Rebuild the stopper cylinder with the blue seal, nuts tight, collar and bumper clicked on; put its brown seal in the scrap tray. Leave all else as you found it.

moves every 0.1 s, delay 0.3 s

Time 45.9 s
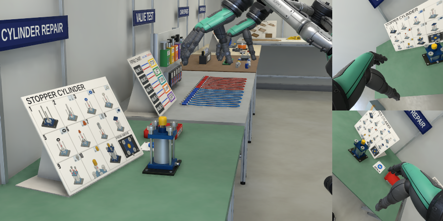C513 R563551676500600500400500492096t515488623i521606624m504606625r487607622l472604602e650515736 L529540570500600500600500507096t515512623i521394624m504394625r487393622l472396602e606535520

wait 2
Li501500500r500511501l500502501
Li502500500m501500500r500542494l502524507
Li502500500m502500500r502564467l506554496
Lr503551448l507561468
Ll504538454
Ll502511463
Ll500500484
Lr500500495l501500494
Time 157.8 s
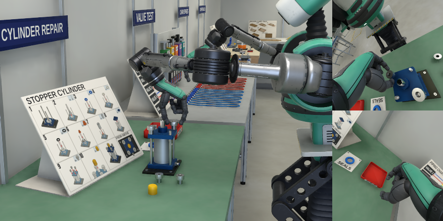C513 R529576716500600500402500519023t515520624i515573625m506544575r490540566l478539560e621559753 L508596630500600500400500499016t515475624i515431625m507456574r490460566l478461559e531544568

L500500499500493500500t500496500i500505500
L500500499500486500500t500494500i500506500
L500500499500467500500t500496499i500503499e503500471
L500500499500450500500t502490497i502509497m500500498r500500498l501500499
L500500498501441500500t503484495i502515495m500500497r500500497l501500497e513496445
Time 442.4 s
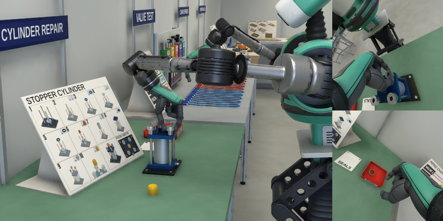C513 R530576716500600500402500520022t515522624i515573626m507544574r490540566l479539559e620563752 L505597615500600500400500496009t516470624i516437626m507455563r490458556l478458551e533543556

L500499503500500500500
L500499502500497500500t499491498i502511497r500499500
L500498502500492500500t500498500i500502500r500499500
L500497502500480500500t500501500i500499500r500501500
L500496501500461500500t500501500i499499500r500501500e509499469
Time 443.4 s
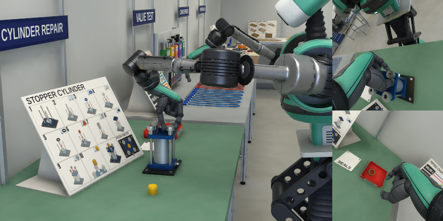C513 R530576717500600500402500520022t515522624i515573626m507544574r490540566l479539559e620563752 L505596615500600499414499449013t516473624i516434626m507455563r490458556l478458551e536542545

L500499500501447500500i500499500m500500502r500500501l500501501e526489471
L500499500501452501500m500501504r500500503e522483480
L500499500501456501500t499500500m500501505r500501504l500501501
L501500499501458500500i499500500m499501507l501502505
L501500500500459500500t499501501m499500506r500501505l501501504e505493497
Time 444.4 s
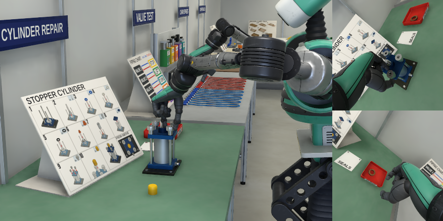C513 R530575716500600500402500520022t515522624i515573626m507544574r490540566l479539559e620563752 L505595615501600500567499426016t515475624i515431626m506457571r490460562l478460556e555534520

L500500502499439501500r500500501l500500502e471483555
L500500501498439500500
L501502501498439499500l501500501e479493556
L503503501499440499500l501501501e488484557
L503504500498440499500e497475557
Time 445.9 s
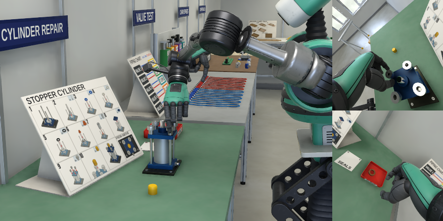C513 R530575716500600500402500520022t515522624i515573626m507544574r490540566l479539559e620563752 L505597615500600500512500599015t515475625i515432626m506457574r490460566l479461560e537522567

L499500499500534500500t501486495i502514495m500500497r500500497l500500497e506491482
L499499499500551500500t501482494i503517494l501500497
L499499499500559500500i503516495m500500497r500500497e513491459
L499499499500560500500m500500497r500500497l501499497
L499498499500560500500t502483495m500500497e520502446
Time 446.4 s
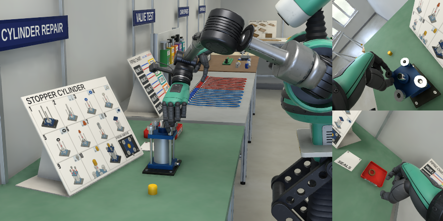C513 R530576716500600500402500520022t515522624i515573626m507544574r490540566l479539559e620563752 L505597615500600500539500592009t515471624i515436625m506457573r490460565l479461559e538521563

L498499499500559500500m500500497r500500497l500500498
L499499499500557500500m500500497r500499497l500500498
L499499499501555500500e523519455
L499499499501550500500t501482495m500500497r500499498l500499498
L499499499501543500500
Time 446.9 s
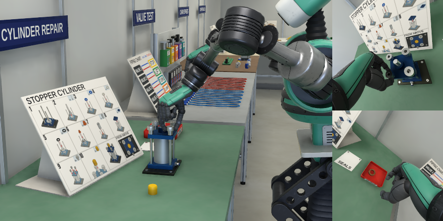C513 R530576716500600500402500520022t515522624i515573626m507544574r490540566l479539559e620563752 L505597615500600499599500517009t516471624i516437625m507457569r490460561l479460555e547521537

L499499500501540499500t500483495m500499497r500499498
L500499500501540499500e501525489
L500499500501540499500l500499499e495531494
L500499500501540499500m500499499r499499499
L500499500500543499500
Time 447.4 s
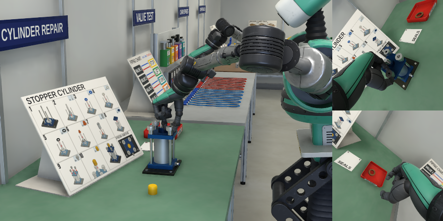C513 R530575716500600500402500520022t515522624i515573626m507544574r490540566l479539559e620563752 L505597615500600499568499426008t517470624i516436625m507456564r490459557l479460552e555529522

L500499500500546499500
L501499501500550499500
L501500501500556499500e472507537
L501500501500560499500
L501499501500560499500e473503550
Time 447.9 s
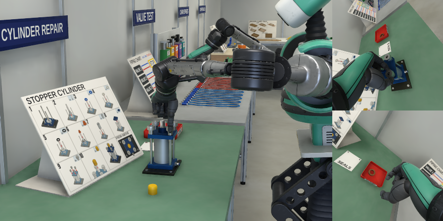C513 R530575716500600500402500520022t515522624i515573626m507544574r490540566l479539559e620563752 L505597615499600499496499400009t516469624i516435626m507455562r490458556l478459551e549541524

L501499501500560500500
L501499501499561500500e483499551
L501499501499549500500
L501499500499526500500
L501499500
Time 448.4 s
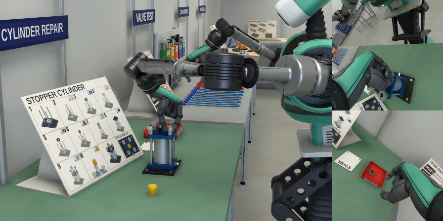C513 R530576716500600500402500520022t515522624i515573626m507544574r490540566l479539559e620563752 L505597615500600501410500456009t516469624i516436625m507455562r490458556l478459551e536544546

hold
hold
L501498500499494500500t500491497i501510497
L501498500499485500500t500499500i500501500
L500496499500467501500t500501500i500499500e507496474
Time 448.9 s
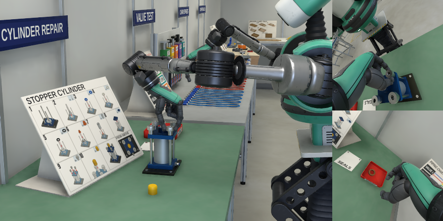C513 R530575716500600500402500520022t515522624i515573626m507544574r490540566l479539559e620563752 L505597615500600501400500500009t516469624i516436625m507455562r490458556l478459551e532544557

L500495499501451501500t500501500i500498500e512495460
L500495498501443500500t501501500i500498500e518496452
L500497498501441500500t501502500i500498500e524496449
L500498498501441500500t501502500i500497500
L500499499501442500500
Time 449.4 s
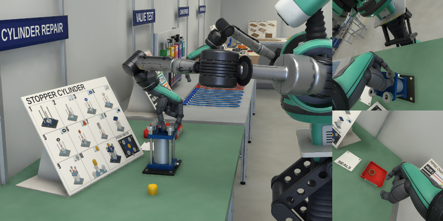C513 R530576716500600500402500520022t515522624i515573626m507544574r490540566l479539559e620563752 L505596615499600499410499456013t515472625i516434626m507455562r490458556l478459551e535543547

L500499499501446500500t500502500i500499500m500501505r500500503l500501501e527492465
L500499499501450501500t499501500m500502507r500501504l501502505
L500499500501453501500m500501508r500500505l500501504e520483483
L501499500501456501500i499500500m500500506r500500504l500501503
L500499500500458501500m500500505r500500504l500500502
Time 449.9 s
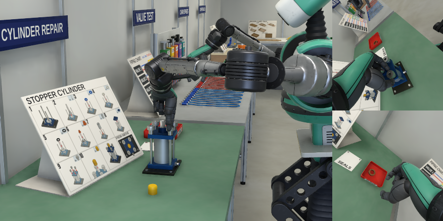C513 R530575716500600500402500520022t515522624i515573626m507544574r490540566l479539559e621563752 L505596615501600499494499400016t516474625i516431626m507455563r490458556l478459551e549540525

L500500500500458500500m500500502r500500502e501498499
L500500500500456500500m499500502r500500502l501500502e493505505
L499500499500454501500r500500502
L499499500499449501500l501500502
L500499501499444500500r500501501e474482540
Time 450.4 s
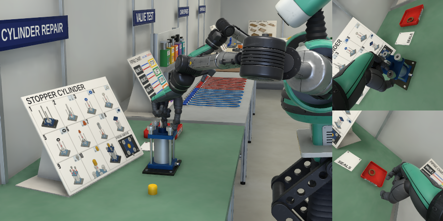C513 R530575716500600500402500520022t515522624i515573626m507544574r490540566l479539559e620563752 L505595615501600500568499427016t515475625i515431626m507457573r490458563l478460557e555534520

L500500502499441501500r500501501
L500500501499441501500l500500501e474485555
L501502501499442500500
L502503501499442499500e482495555
L502505501499441499500e489489554
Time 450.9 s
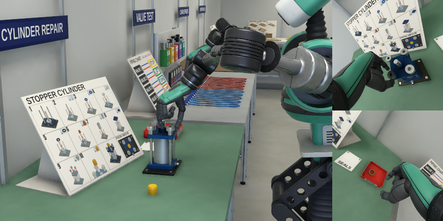C513 R530575716500600500402500520022t515522624i515573626m507544574r490540566l479539559e620563752 L505595614500600501599499515016t515475625i515431626m506457574r490459565l479461559e544530535

L502504501498447499500e497482548
L501501501498468500500e500489528
L501499500499488500500
hold
hold
